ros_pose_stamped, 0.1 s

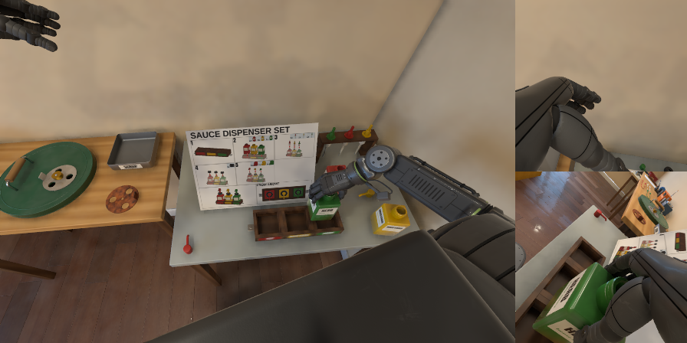R 336 -325 163, 0 1 -100, 28 96 1, 65, tips 12 1 105, 18 78 106, 4 79 106, -10 79 102, -23 80 90. L 561 142 611, 7 -81 -58, -99 -11 2, 81, tips 13 10 103, 18 -89 104, 3 -89 105, -11 -90 102, -24 -88 86. Base. Head -20 56. Camera 120 -26 767, 52 -19 -83, -34 -94 0
right_pose: {position: {x: 0.3362, y: -0.3253, z: 0.1630}, orientation: {x: 0.143, y: 0.990, z: 0.005, w: 0.001}}
right_gripper: {position: 0.0649}
right_thumb: {thumb_x: 0.0121, thumb_y: 0.0011, thumb_z: 0.1048}
right_index: {index_x: 0.0175, index_y: 0.0783, index_z: 0.1057}
right_middle: {middle_x: 0.0035, middle_y: 0.0789, middle_z: 0.1056}
right_ring: {ring_x: -0.0102, ring_y: 0.0789, ring_z: 0.1023}
right_little: {little_x: -0.0235, little_y: 0.0805, little_z: 0.0897}
left_pose: {position: {x: 0.5607, y: 0.1420, z: 0.6110}, orientation: {x: 0.665, y: -0.591, z: 0.333, w: 0.312}}
left_gripper: {position: 0.0806}
left_thumb: {thumb_x: 0.0126, thumb_y: 0.0103, thumb_z: 0.1033}
left_index: {index_x: 0.0177, index_y: -0.0890, index_z: 0.1043}
left_middle: {middle_x: 0.0033, middle_y: -0.0895, middle_z: 0.1053}
left_ring: {ring_x: -0.0106, ring_y: -0.0901, ring_z: 0.1021}
left_little: {little_x: -0.0236, little_y: -0.0879, little_z: 0.0857}
base: {forward: 0.0000, left: 0.0000, turn_left: 0.000}
head: {pan: -0.349, tilt: 0.976}

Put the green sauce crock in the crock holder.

right_pose: {position: {x: 0.3147, y: -0.3499, z: 0.1552}, orientation: {x: 0.130, y: 0.992, z: 0.001, w: 0.000}}
right_gripper: {position: 0.0501}
right_thumb: {thumb_x: 0.0119, thumb_y: 0.0331, thumb_z: 0.1017}
right_index: {index_x: 0.0167, index_y: 0.0612, index_z: 0.1063}
right_middle: {middle_x: 0.0032, middle_y: 0.0717, middle_z: 0.1048}
right_ring: {ring_x: -0.0097, ring_y: 0.0738, ring_z: 0.1024}
right_little: {little_x: -0.0238, little_y: 0.0782, little_z: 0.0908}
left_pose: {position: {x: 0.5609, y: 0.1423, z: 0.6110}, orientation: {x: 0.666, y: -0.591, z: 0.333, w: 0.312}}
base: {forward: 0.0001, left: 0.0000, turn_left: 0.001}
